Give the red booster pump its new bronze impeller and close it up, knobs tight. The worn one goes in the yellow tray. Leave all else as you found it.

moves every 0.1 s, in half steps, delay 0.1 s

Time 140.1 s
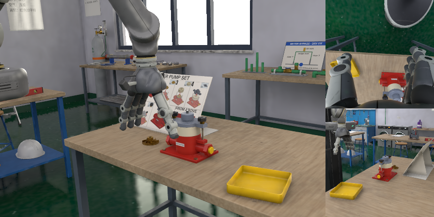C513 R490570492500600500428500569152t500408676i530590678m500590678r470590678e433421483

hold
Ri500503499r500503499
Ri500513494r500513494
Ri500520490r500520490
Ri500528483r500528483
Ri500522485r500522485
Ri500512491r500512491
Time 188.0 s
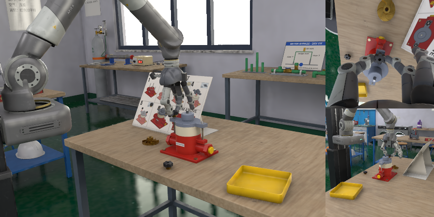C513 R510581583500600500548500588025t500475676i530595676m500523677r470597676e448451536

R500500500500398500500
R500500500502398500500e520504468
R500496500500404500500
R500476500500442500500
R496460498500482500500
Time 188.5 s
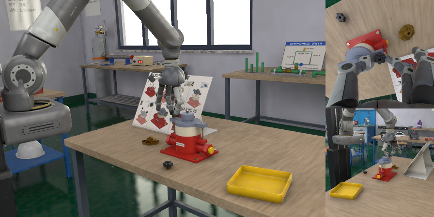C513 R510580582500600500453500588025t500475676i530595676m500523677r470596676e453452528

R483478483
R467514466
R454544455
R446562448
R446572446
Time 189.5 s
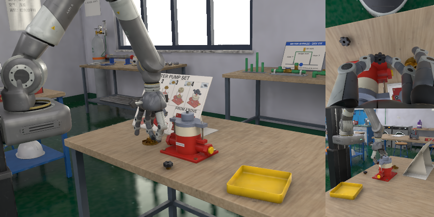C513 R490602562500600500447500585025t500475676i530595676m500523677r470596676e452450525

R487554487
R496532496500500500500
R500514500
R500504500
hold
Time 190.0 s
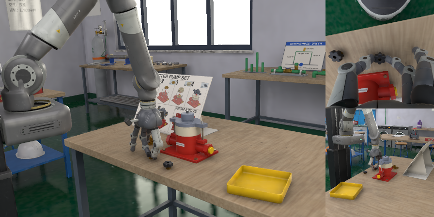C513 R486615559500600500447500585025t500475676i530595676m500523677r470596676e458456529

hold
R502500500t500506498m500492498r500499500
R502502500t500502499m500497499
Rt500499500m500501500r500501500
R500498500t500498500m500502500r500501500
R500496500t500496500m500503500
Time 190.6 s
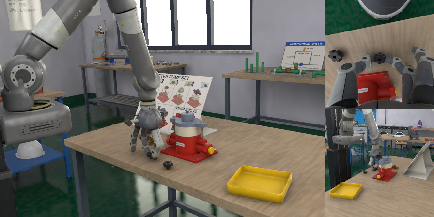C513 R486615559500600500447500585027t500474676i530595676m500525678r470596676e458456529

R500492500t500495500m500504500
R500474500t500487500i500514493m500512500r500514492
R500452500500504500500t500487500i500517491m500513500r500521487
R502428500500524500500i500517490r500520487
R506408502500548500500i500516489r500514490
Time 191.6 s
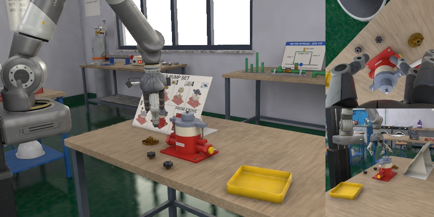C513 R494580561500600500502500600058t500459676i530621660m500540678r470623658e437441521

R590450527500558500500
R596474529500558500500
R594492529500558500500i500505496
R576504522500558500500
R551508514500552500500i500503497
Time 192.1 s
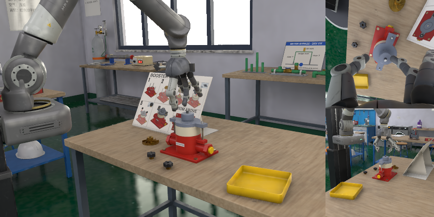C513 R518570568499600500555500583058t500458676i530624658m500540678r470624657e445446526

R525504506500532498500
hold
R500500500
hold
hold
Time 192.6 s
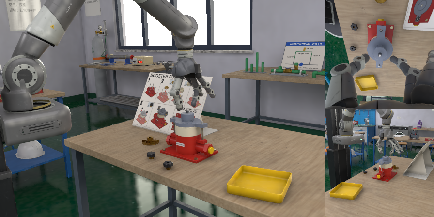C513 R523571570500600500571500571058t500458676i530625656m500540678r470624657e450450530

hold
hold
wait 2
R500512500
R500526500
R502536500
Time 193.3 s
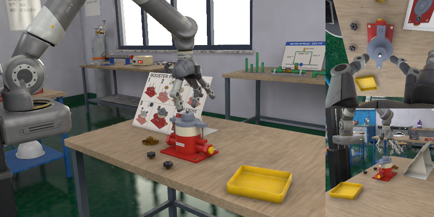C513 R523573570500600500570500571058t500458676i530625656m500540678r470624657e450450530

R502538500
R498532500
R498520500
R500510500
hold
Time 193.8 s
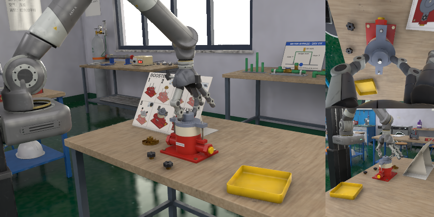C513 R523581570500600500570500571058t500458676i530625656m500540678r470624657e454453532

R500500500
hold
Rt500504500m500496500
Rt500512500m500489500
Rt500512500m500489500
Rt500502500i500499501m500498500
Rt500507498i500495504m500488497r500496503
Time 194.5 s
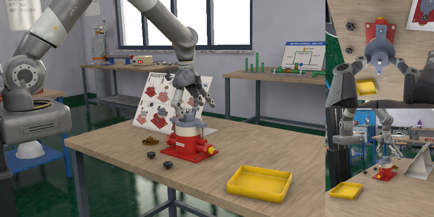C513 R523581570500600500570500571046t500465676i530625656m500534678r470624657e454453532

Rt500514495i500493506m500477492r500493506
Rt500519494i500493506m500471490r500492506
R500494500i500492506r500492506
R500486500t500520494i500492506m500470490r500492506
R500472500i500492506r500492505
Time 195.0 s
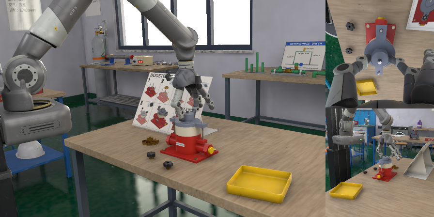C513 R523581570500600500570500571044t500466676i530617663m500533677r470616664e454453532

R500456500i500492505r500492505
R500436500i500492505r500492505
R498428502i500492505r500492505
R483436509i500492505r500492505
R463454519i500492504r500491504
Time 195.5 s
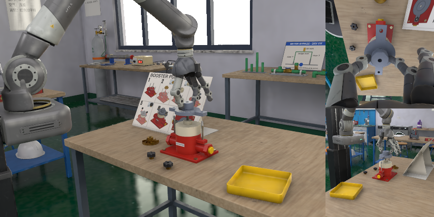C513 R523568570500600500570500571044t500466676i530605671m500533677r470604671e448449529

R438480533
R419502544
R411518547i500497501r500498501
R411526547
R413532545
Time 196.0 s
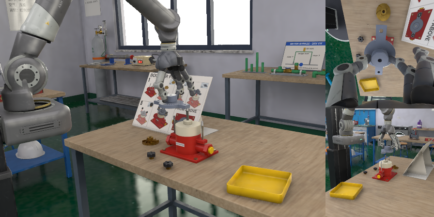C513 R505565580500600500570500571044t500466676i530597675m500533677r470595676e438443531

R415536545
R415538545
R415540543
R417542542
R419542542
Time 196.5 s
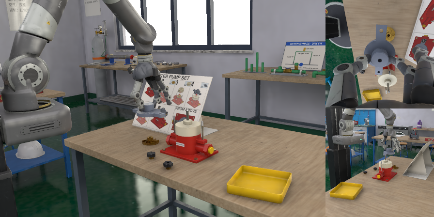C513 R482576592500600499571500571044t500466676i530595676m500533677r470594676e432443537

R419546542
R421548542
R423548542
R423550540
R423554538
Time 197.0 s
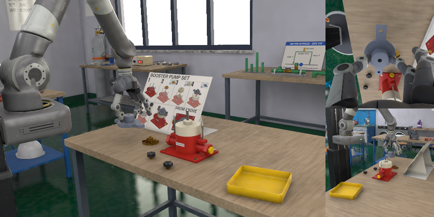C513 R459590605500600499571500571044t500466676i530595676m500533677r470594676e430446548

R429556538
R440558531
R456556523
R477544512
R492528503
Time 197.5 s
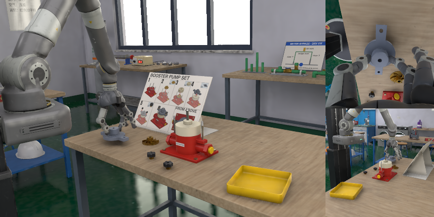C513 R442607614500600499570501571044t500466676i530595676m500533677r470594676e427455563

R500512498
hold
hold
hold
hold
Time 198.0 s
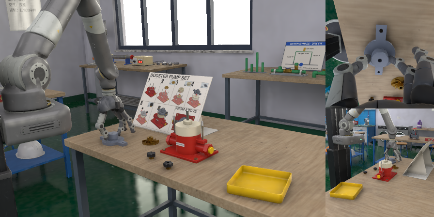C513 R441611615500600500570500571044t500466676i530595676m500533677r470594676e428457566

R500500498t500515496m500477493
R500502500t500505499m500492498
R500500500t500499500m500501500
R500498500t500498500m500502500
R500496500t500497500m500503500
R500490498t500496500m500504500
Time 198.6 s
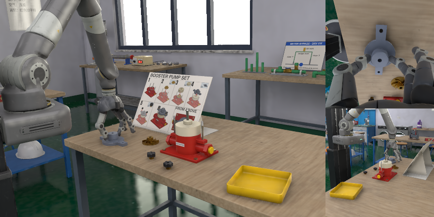C513 R441611615500600500570500571048t500463676i530595676m500535678r470594676e428457566

R500470498t500487500i500514493m500512500r500514493
R504448498t500480500i500520489m500519500r500517491
R521432488t500475500i500522486m500525500r500521488
R542428477t500477500i500515489m500522500r500517488
R565436465i500511491r500513490
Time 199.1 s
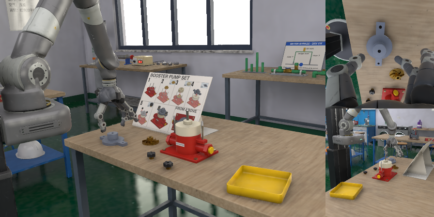C513 R444599613500600500570500571092t500442676i530615665m500557678r470614666e426451559

R583448458m500506500r500506495
R591458453i500504497
R592464451i500502498r500505496
R592468451
R594472451
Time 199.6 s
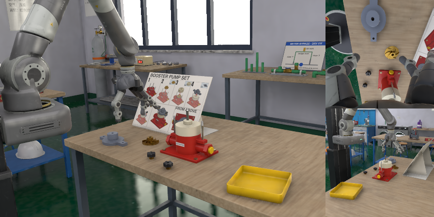C513 R467586600500600500570500571112t500431676i530624658m500567678r470623659e430445544

R594476449i500501499
R594480449r500502498
R594482451
R596484448
R598486448
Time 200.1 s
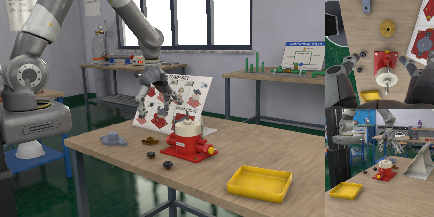C513 R494580586500600500570500571113t500431676i530625657m500567678r470623659e438445536

R596488448r500503497
R592492451
R587496453
R567502463
R544508477
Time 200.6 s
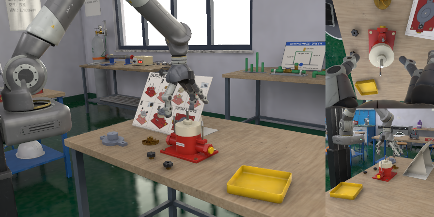C513 R519577572499600500570501571113t500431676i530625656m500567678r470622659e449450532

R521506490
hold
R500498500
hold
hold
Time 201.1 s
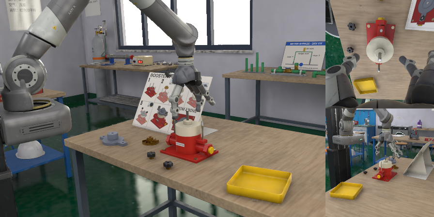C513 R523578570500600500570500571113t500431676i530625656m500567678r470622659e452452531

hold
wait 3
R500516500e512508495
R500534500
R502548500
R500552502
